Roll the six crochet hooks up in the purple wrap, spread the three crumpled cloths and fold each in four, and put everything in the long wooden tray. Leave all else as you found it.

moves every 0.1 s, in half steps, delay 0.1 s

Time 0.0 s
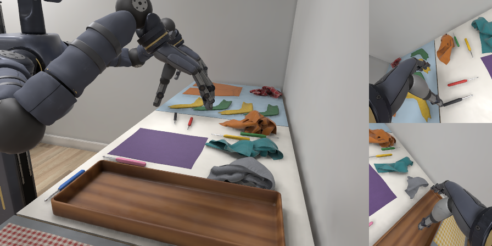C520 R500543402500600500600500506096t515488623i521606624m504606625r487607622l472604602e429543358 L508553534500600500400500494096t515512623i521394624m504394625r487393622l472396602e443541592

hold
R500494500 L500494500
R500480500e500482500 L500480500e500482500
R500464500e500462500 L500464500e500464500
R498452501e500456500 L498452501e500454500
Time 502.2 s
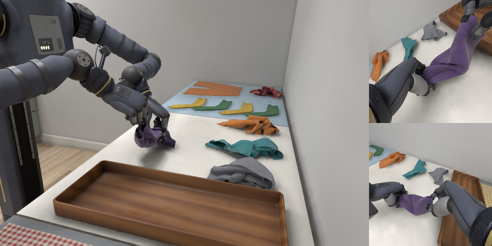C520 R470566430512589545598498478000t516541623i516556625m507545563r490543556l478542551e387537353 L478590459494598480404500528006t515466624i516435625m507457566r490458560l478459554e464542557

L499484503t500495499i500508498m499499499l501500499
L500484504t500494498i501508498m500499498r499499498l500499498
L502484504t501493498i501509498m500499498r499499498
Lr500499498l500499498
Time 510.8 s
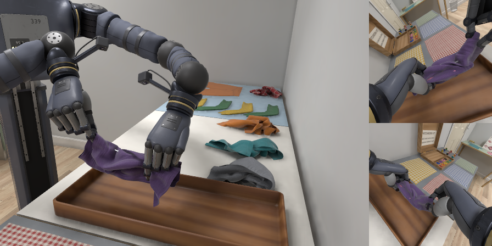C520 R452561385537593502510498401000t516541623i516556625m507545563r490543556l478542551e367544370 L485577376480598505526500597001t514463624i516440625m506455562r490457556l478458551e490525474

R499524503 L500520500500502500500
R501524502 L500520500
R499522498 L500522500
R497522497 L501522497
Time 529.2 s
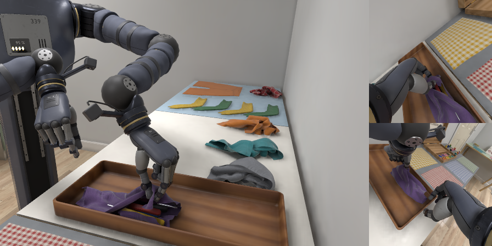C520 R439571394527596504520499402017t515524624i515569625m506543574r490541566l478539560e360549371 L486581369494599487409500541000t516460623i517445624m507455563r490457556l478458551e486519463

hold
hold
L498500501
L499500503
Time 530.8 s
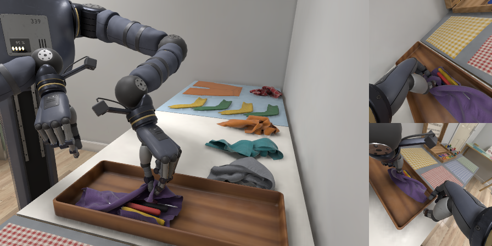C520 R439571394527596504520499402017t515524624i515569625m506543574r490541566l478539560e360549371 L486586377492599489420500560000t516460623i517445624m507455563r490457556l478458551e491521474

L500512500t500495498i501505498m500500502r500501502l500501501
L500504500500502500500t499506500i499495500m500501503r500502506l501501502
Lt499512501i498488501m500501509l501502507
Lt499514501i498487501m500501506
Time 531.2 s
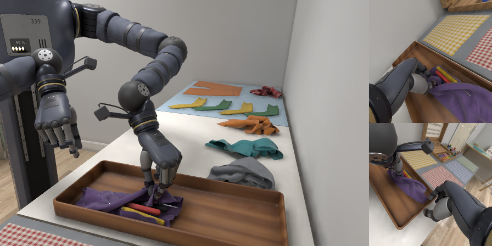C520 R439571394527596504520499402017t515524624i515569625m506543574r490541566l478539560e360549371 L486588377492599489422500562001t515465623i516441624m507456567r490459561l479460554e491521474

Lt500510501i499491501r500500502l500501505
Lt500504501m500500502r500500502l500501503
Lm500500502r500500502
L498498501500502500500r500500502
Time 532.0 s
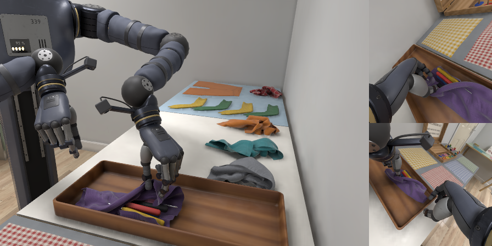C520 R439571394527596504520499402017t515524624i515569625m506543574r490541566l478539560e360550371 L487583377490599491430500572015t515474625i515432625m507456574r490460566l479461560e493518476

L510474498500522500500
L509480496500522500500i500501500
L511482495500526500500
L512484497500530500500t500498499i500499500
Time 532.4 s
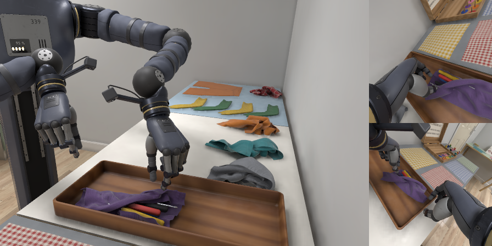C520 R439571394527596504520499402017t515524624i515569625m506544574r490541566l478539560e360550371 L489578376489599493445500584015t515474625i515433625m507456574r490460566l479461560e495514479

L515486495500532500500t500499499i500501500
L519488494501534497500i500499500
L520488491501534497500t500495499i500504499l500500499
L521488489500534500500t500500501i500501500l500499500e498490490
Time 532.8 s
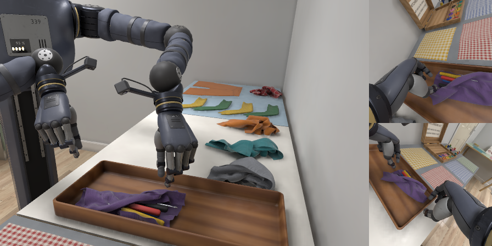C520 R439571394527596504520499402017t515524624i515569625m506543574r490541566l478539560e360550371 L493576375488599496468500595011t515471624i515434625m507456574r490460566l479461559e495512479

L526488489499534498500t500498500i500503500
L527490488501534497500t500502501i500500501
L527494486501534497500t500497499i500502499
L530494485501534497500t499500500i499500500l500501500
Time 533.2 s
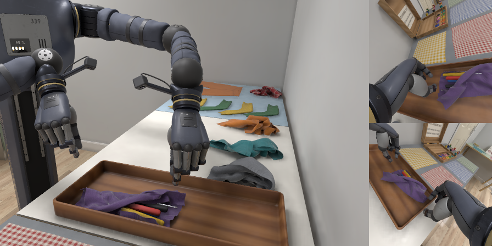C520 R439571394527596504520498402017t515524624i515569625m506543574r490541566l478539560e359549371 L499574373489599499489500599011t515471624i515435625m507456574r490460566l478460560e494513475

L532494484499534498500t500501500
L530498485499532498500i500499501
L518500492499520498500
hold
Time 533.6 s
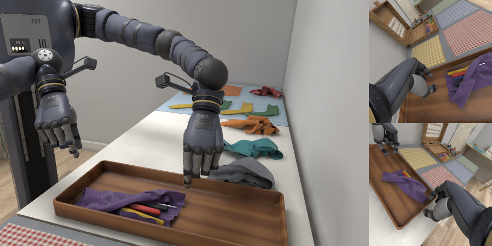C520 R439571394527596504520499402017t515524624i515569625m506543574r490541566l478539560e359549371 L505573369489599501511500599012t515472624i515434626m507456574r490460566l478461560e489516467

hold
hold
R510514478499498503500t500501500
R517526455498498505500t500505499i500496499m500500499l501500499
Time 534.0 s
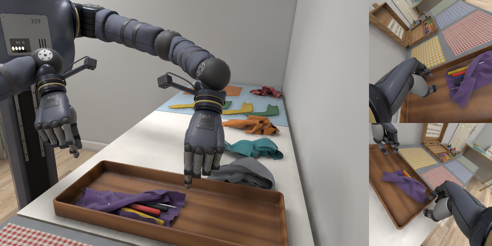C520 R440573391526597504521498402017t515525624i515569625m506544574r490541566l478539560e359549370 L505573370490599501511500599012t515472624i515434626m507456574r490460566l478461560e489516467

R518530451498498505500t500503500i500497500m500500499l501500500
R516530458500496504500t500503499i500497499
R512530468500496504500t501507498i501493498m500500498r500500498l500500498
R510528478498498505500t500499500i500501500m500500501r500500501l499500500
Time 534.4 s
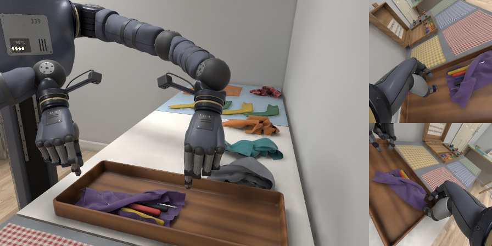C520 R443579383522597504523499403010t515529623i516565624m506543573r490541565l479539559e356549369 L505573370490599501511500599012t515472624i515434626m507456574r490460566l478461560e489516467

R507528486t500504500i500496500m500501500r500500499l500500499
R505526491t501508498i501492498m500500497r500500497l500500498e497500499
R503526497t501514496i502486496m500500497r500500497l501501497
R503524497t500497501i500503501m500500502r500500502l500500501
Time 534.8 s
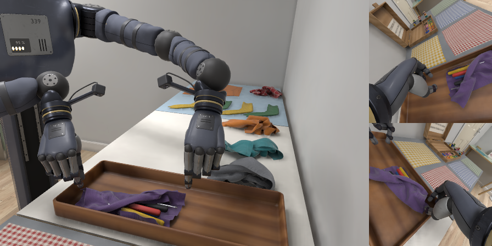C520 R444585381521598503523498403000t516537622i517556622m506544571r490540563l479539557e356549369 L505573370490599501511500599012t515472624i515434626m507456574r490460566l478461560e489516467

R502522499t499499501i499502501m500500502r500500502l500500502
R502518499t499491503i498508503m500500503r500500503l500499503
R502516499t500501500i500499500r499500500l500500501
R500514500t500496501i499503501r500500501
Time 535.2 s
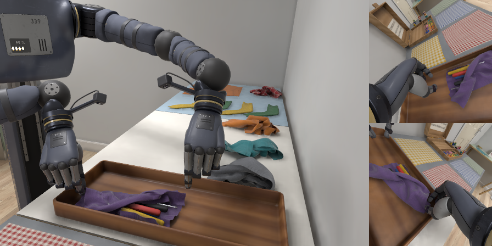C520 R445589381521598503523498403004t515533623i516561625m506543574r490540566l479539559e355551370 L505573370490599501511500599012t515472624i515434626m507456574r490460566l478461560e489516467

hold
R500502500
hold
Rt500505499i500497499r500500499
Rt500501500i500499500r499500500
Rt500505499i500496499r500500499
Rt501509497i502491497m500500497r500500497l501500497
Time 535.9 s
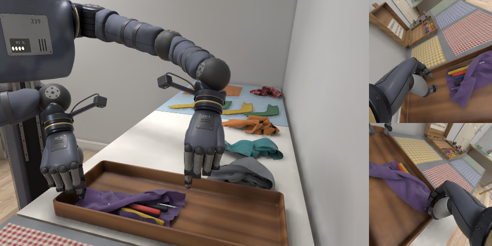C520 R445590381521598503523498403004t515533624i516561625m506543574r490540566l478539559e355551370 L505573370490599501511500599012t515472624i515434626m507456574r490460566l478461560e489516467

Rt501515495i502486495
Rt500497501i500503501m500500501r500500501l500500501
Rt500499501i500501501m500500501r500500501l500500501
Rt501506498i501495498m500500498r500501498l500501499
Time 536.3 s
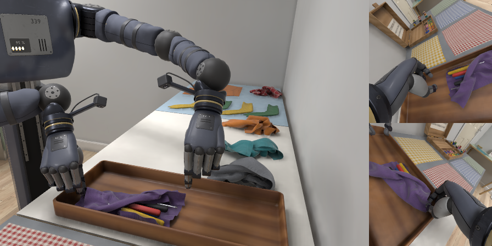C520 R445590381521598503523498403000t516538622i516556623m506543573r490540564l479539558e355551370 L505573370490599501511500599012t515472624i515434626m507456574r490460566l478461560e489516467

Rt501512496i502488496r500500497
Rm500500497r500500497
Rm500500497r500500497l501501498
Rt501510497i501491497m500500497l500501498
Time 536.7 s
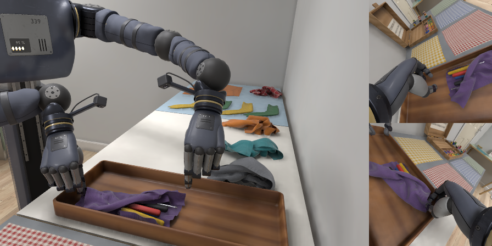C520 R445590381521598503523498403000t516540622i517553623m507544569r490541561l479541555e355551370 L505573370490599501511500599012t515472624i515434626m507456574r490460566l478461560e489516467

Rm500500497r500500497l500500498
Rt501511496m500500497r500501497l500500498
R497492499t501512496i502490496m500500497l500501498
R497482497m500500497l500501498
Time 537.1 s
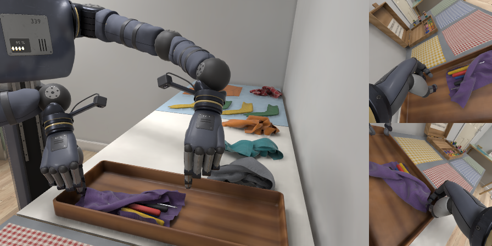C520 R444589380521598503523498403000t516540623i517553623m507544565r490542557l478541553e355551370 L505573370490599501511500599012t515472624i515434626m507456574r490460566l478461560e489516467

R498478495m500501498r499501498l500501498
R497478493i502489496m500501498
R497480493r499501499
R499480492
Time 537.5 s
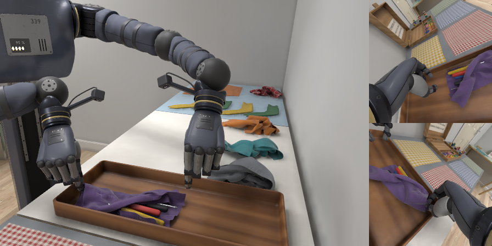C520 R444585379521598503523498403000t516541623i518553624m507545563r490542556l478542551e355549369 L505573370490599501511500599012t515472624i515434626m507456574r490460566l478461560e489516467

R499480492t501512495i501489495
R499482492
R498490495
hold
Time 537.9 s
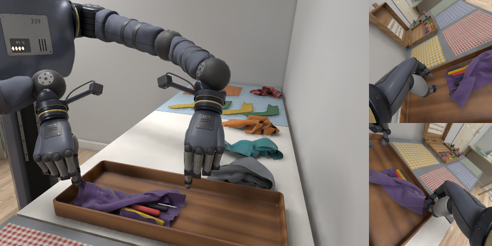C520 R444581377521598503523498403000t515541623i517553624m507545563r490542556l478542551e355548368 L505573370490599501511500599012t515472624i515434626m507456574r490460566l478461560e489516467

hold
hold
R502492499
R502486499e506488493
R502484499
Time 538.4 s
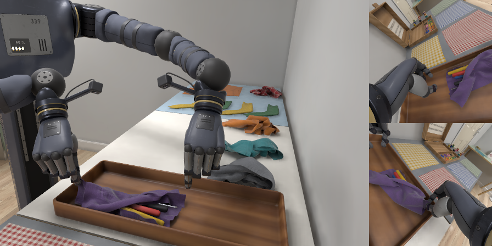C520 R444580377521598503523498403000t515541623i517553624m507545563r490542556l478542551e355547367 L505573370490599501511500599012t515472624i515434626m507456574r490460566l478461560e489516467

R502486499
R503484501
R504484498
R504484498
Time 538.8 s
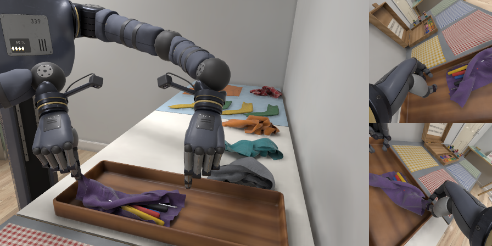C520 R445577377521598503523498403000t515541623i517553624m507545563r490542556l478542551e356545366 L505573370490599501511500599012t515472624i515434626m507456574r490460566l478461560e489516467

R502484499
R502484499
R502484499
R502484499
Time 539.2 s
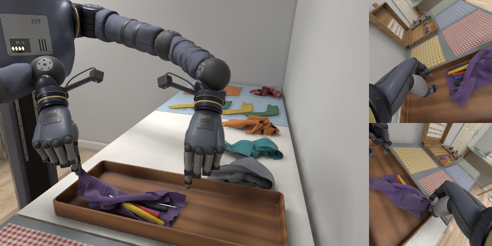C520 R445573377521598503523498403000t515541623i517553624m507545563r490542556l478542551e358544366 L505573370490599501511500599012t515472624i515434626m507456574r490460566l478461560e489516467

R502486499
hold
R500496500
hold
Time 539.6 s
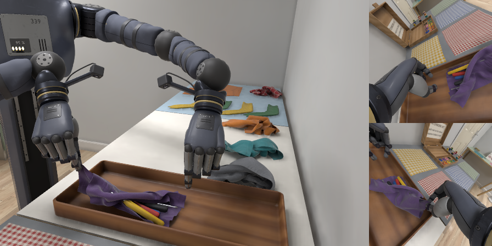C520 R445572377521598503523498403000t515541623i517553624m507545563r490542556l478542551e358544366 L505573370490599501511500599012t515472624i515434626m507456574r490460566l478461560e489516467

hold
hold
hold
hold
L493500494501486502500
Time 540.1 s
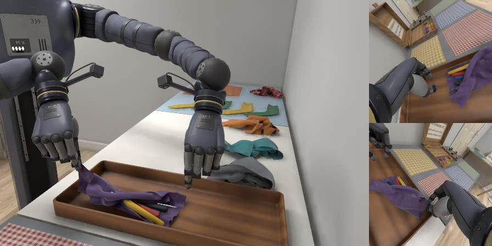C520 R445571377521598503523498403000t515541623i517553624m507545563r490542556l478542551e358544366 L505573370490599501509500600012t515472624i515434626m507456574r490460566l478461560e489516467

L486500489502472504500t500499500i500501500
L484502488501468502500
L485502487501466502500e505484502
L486504489502466504500e503482501
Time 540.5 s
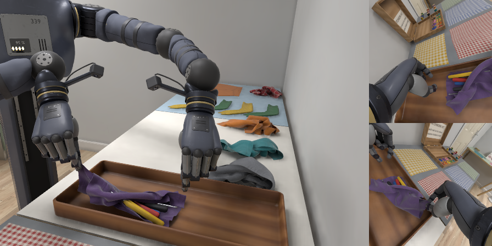C520 R445571377521598503523498403000t515541623i517553624m507545563r490542556l478542551e358544366 L501574367488599499485499599011t515471624i515435626m507456574r490460566l478461560e490514468

L484506489500466504500e503480497
L484508489499466503500
L486508489501466502500
L487508490502466504500
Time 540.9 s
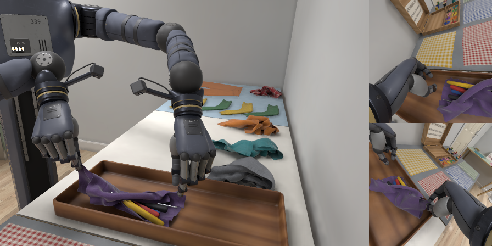C520 R445571377521598503523498403000t515541623i517553624m507545563r490542556l478542551e358544366 L498576364486599496460498592011t515471624i515435626m507456574r490460566l478461560e490510467

L486510493502466504500i500502500
L486510493501466502500t500499500i500501500
L487512490501466502500
L488514492502466504500
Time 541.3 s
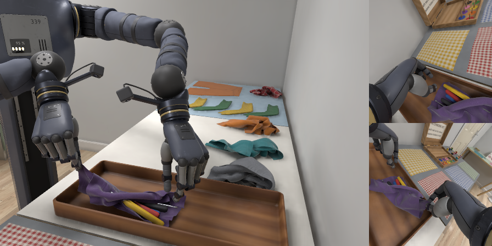C520 R445571377521598503523498403000t515541623i517553624m507545563r490542556l478542551e358544366 L495578362486599493438496579009t515470624i516436626m507456574r490460566l478461560e488509464

L487514495502466504500
L487514495500466504500
L489514494499466503500e484498479
L489516496501466502500
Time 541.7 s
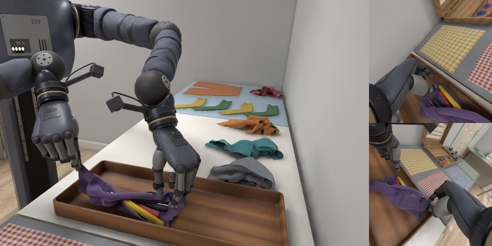C520 R445571377521598503523498403000t515541623i517553624m507545563r490542556l478542551e358543366 L493581361485598490422495563009t515470624i516436626m507456574r490460566l478461560e486510460

L488516497502468504500
L488522497502478504500
L489524496501486502500
L490528498503490501500
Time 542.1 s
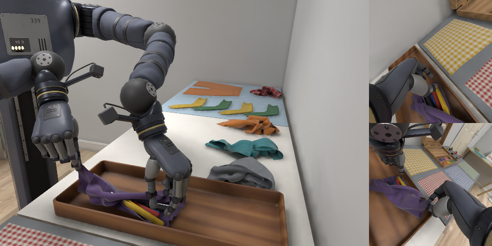C520 R445572377521598503523498403000t515541623i517553624m507545563r490542556l478542551e358543366 L490587360485598488412492547009t515470624i516436626m507456574r490460566l478461560e482512455

L490528498501492502500
L496524500
L498518501500498500500
L500514500
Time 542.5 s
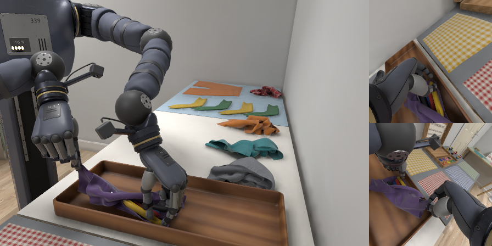C520 R445571377521598503523498403000t515541623i517553624m507545563r490542556l478542551e358543366 L490591360485598488411491544009t515470624i516436626m507456574r490460566l478461560e480516454

L500514500
L500512500
L500508500i500501500
L499504503t500496499i500506498r500500499
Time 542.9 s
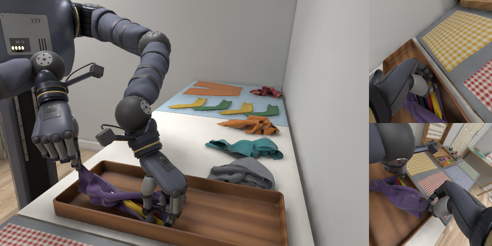C520 R445571377521598503523498403000t515541623i517553624m507545563r490542556l478542551e358543366 L490594360485598488411491544009t515470624i516437626m507456574r490460566l478461560e479517453

Lt500490498i501511497m500500497r500500497l501499497
L499498503t501485496i502515495
L498498501t501490497i502509497m500500497r500500497
L496498502t501492497i501507497m500500497r500500497l501499498
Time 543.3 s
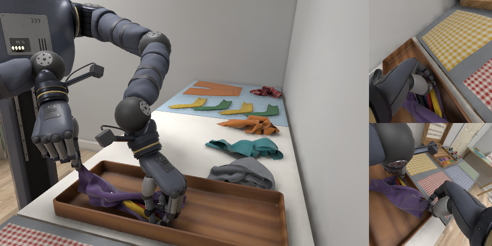C520 R445571377521598503523498403000t515541623i517553624m507545563r490542556l478542551e358543366 L489594360485598488411491544000t516460622i517448622m507456571r490460563l479460557e479517454

Lt499504502i499495503m499500503r500500503l500501503
L496500502l500501503
Lt499502503i499496503
L498500501t500498501i500502501m500500502
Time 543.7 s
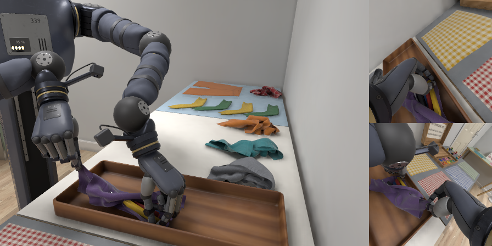C520 R445571377521598503523498403000t515541623i517553624m507545563r490542556l478542551e358543366 L488594360485598488411491544000t515463624i516443625m506456574r490460566l479461559e479517454

Lt500496500i500504500
L500492500500504500500t500494500i501505500
L500486500499508498500i501505499
L500482500498510496500t500495500i501505499
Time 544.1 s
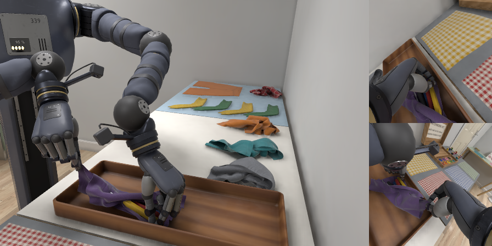C520 R445571377521598503523498403000t515541623i517553624m507545563r490542556l478542551e358543366 L489592360485598488412492548000t515459625i517447626m506456574r490460566l479461559e480516454

L498482501498510496500t500494499i501506498e510482509
L498482501499508498500t500494499
L500484500499508498500t500496499i500504499
L500492500t501491496i501509497m500500498r500500499l500500499
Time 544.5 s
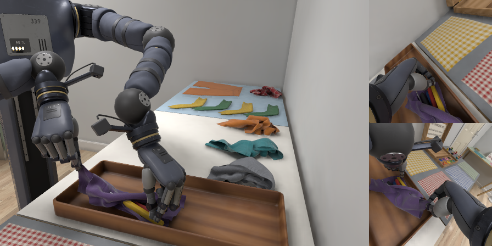C520 R445571377521598503523498403000t515541623i517553624m507545563r490542556l478542551e358544366 L488588361486598489415495553000t514458625i516447626m506456574r490460566l479461559e482513456

Lt502487495i502513495m500500497r500500497l500500498
L498498501t501494498i501507498m500500497l501500497
Lt501495498i501505498m500500497r500500497
Lm500500497r500500497l501499498
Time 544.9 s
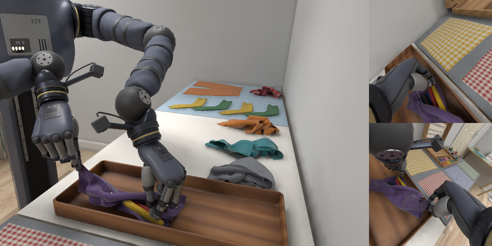C520 R445571377521598503523498403000t515541623i517553624m507545563r490542556l478542551e358543366 L488588361486598489415494553000t514458625i516448626m506456571r490460563l479461557e482513456

Lt501497498i501504499r500499498l500499499
Lt501499499i500499500m500500501r500500501l500499500
Lm500500503r500500503l500500502
Lt501494498i501503499m500500502r500500502
Lt500495499i500501500
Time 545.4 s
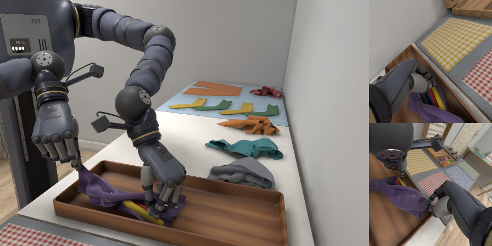C520 R445571377521598503523498403000t515541623i517553624m507545563r490542556l478542551e358543366 L488588361486598489415494553000t514461625i517449625m506456571r490459564l479460558e482513456

Lt500496499i500499500m500500501r500500501
L500500500t500495499i500499500l500500501
Lt501494498i501502499m501500500r499500500l500501500
Lt501497499i500499500m500500499l501500500
R500500500501500497500 L496500502t501498499i500498500m500500499l501500500
R498502501502500490500 L488500503501496497500t500500499i499496501m500500501r500500501l500500501
R496502500504500485500 L485500505502492495500t500502499i499493501m500500502r500500502
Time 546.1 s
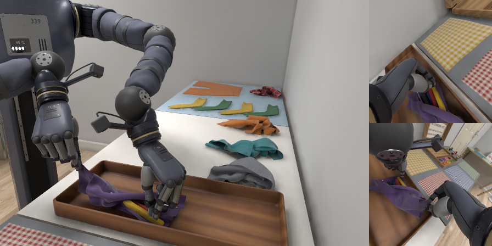C520 R446572377523597504523498403000t515541623i517553624m507545563r490542556l478542551e357544366 L488588361487598489415495553000t514461625i518450625m506456571r490459564l479461558e482513456

R493502499505498482500 L482500504501490493500t500506499i498488501m500500503l500500502
R496502500505498481500 L483500505501490493500t500504500i499492501
R496504500503500481500 L485500505502492495500t500507500i498489500
R496504502504500483500 L488502503502492495500i499495499
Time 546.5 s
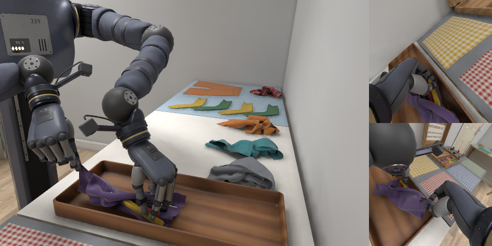C520 R445572377535593507524498403000t515541623i517553624m507545563r490542556l478542551e349547366 L484588362492599489412498547002t514466624i516441626m506456574r490459566l479461560e481513454

R496504500505500482500e469506498 L488504503502492495500t500505500i499495499
R496502500504500485500 L488504503502490495500t501504500i500496499
L493502503504490494500t501504500i500495500
R500500500501500497500 L496504502503492497500
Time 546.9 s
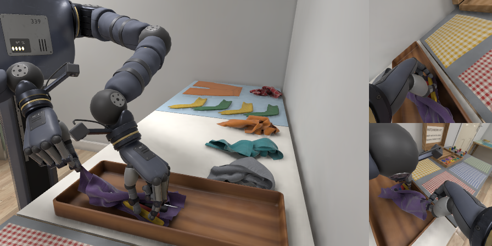C520 R445573377546588510523499403000t515541623i517553624m507545563r490542556l478542551e344548366 L482589363498600491408501540012t515472624i515434625m506456575r490459566l479461560e478513451

L498506501
L501508502
L500510500
L500512500
